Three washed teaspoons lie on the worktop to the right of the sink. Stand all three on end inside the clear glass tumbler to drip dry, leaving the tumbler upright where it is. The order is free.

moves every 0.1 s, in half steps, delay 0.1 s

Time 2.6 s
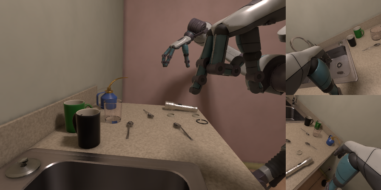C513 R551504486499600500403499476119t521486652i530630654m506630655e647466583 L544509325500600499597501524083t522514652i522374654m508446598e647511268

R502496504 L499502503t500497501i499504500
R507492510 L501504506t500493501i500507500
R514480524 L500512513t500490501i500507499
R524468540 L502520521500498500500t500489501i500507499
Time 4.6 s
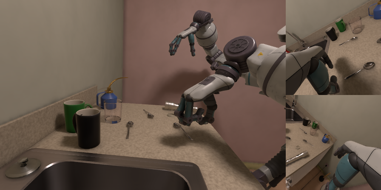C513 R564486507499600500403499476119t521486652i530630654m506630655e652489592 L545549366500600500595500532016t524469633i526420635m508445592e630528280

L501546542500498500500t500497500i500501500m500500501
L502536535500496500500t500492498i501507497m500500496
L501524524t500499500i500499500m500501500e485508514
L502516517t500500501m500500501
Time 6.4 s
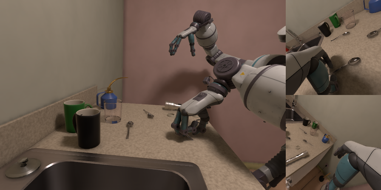C513 R564486507499600500403499476119t521486652i530630654m506630655e652489592 L546563375500600500593500536013t524465634i526418635m508445593e624535286

L500510500
L500510500
L500500500
hold
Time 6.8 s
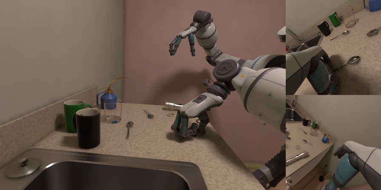C513 R564486507499600500403499476119t521486652i530630654m506630655e652489592 L546564375500600500593500536013t524465633i526418634m508445593e624536286

hold
hold
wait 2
L500500500t500497500i500502501
Lt500495500i500504501
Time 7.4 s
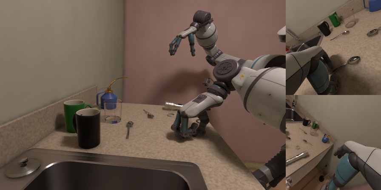C513 R564486507499600500403499476119t521486652i530630654m506630655e652489592 L546564375500600500593500536013t524465634i526418635m508445593e624536286

hold
Li501505500
Li501505500
Lt500499500i501505500
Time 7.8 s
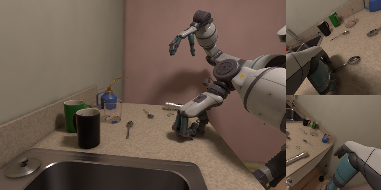C513 R564486507499600500403499476119t521486652i530630654m506630655e652489592 L546564375500600500593500536006t524460634i527423635m508445593e624536286

Lt500498500i500505500
Lt500497500i500505500
Lt499496500i500505500
Lt500496500i501505500
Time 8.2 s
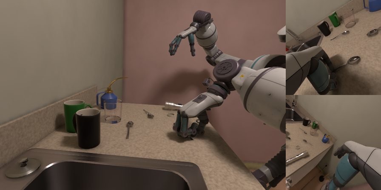C513 R564486507499600500403499476119t521486652i530630654m506630655e652489592 L546564375500600500593500536000t524458634i527429635m508445593e624536286

Lt500496499i501505500
Lt500496499
Lt500500499i500501500
L500502500t500498498i500503498m500500499
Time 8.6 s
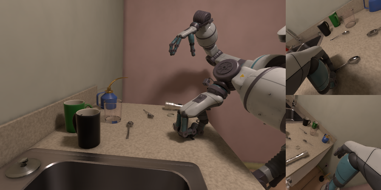C513 R564486507499600500403499476119t521486652i530630654m506630655e652489592 L546564375500600500593500536000t524455634i528433636m508445593e624536286

Lt501495497i501505496m500501496
Lt501493497i501506496
Lm500500496
Li501507497m500500496
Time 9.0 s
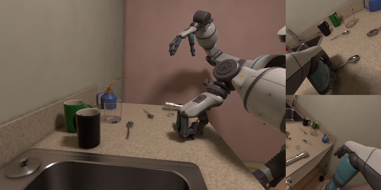C513 R564486507499600500403499476119t521486652i530630654m506630655e652489592 L546564375500600500593500536000t524455633i528433635m508446589e624536286

L500498500m500500496
L500494500i501507496m500500496
L500484500
L498474501496500497500m500500496
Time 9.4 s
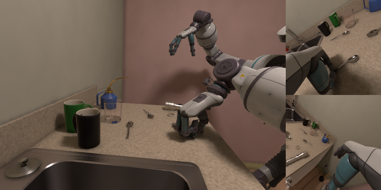C513 R564486507499600500403499476119t521486652i530630654m506630655e652489592 L546563375500600500593500536000t524455633i527433636m509446585e624536286

L491462504489502496500
L480454510484504495500m500500496e461444526
L466442512479504493500e451406533
L456432515476504492500m500499498e449374541
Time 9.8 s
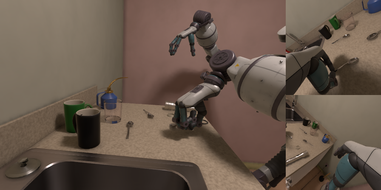C513 R564486507499600500403499476119t521486652i530630654m506630655e652489592 L543555376503600492594500535000t525454633i527433636m509446581e619530289

L444424518473506491500e449356551
L435422523473506491500e454346565
Re500502500 L427424524474506493500e457364577
L424422526474506493500e464374585
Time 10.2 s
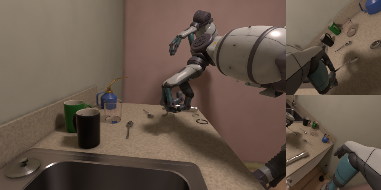C513 R564486507499600500403499476119t521486652i530630654m506630655e652489592 L532540379509596473595499531000t525454633i527433636m509445579e609503300

L423424524474506493500e466396590
L423422524475506494500e466418595
L426430525475506494500e468442594
L424430526473506495500
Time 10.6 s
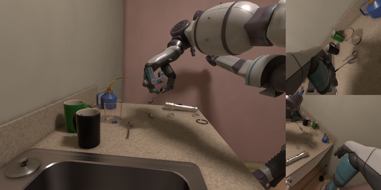C513 R564486507499600500403499476119t521486652i530630654m506630655e652489592 L517525383514589456596499528000t525454633i527433636m509445579e602481318

L424438526473508495500t499495498m500499499
L424446526473508495500
L424458526471508496500
L424468526471508496500i502508495
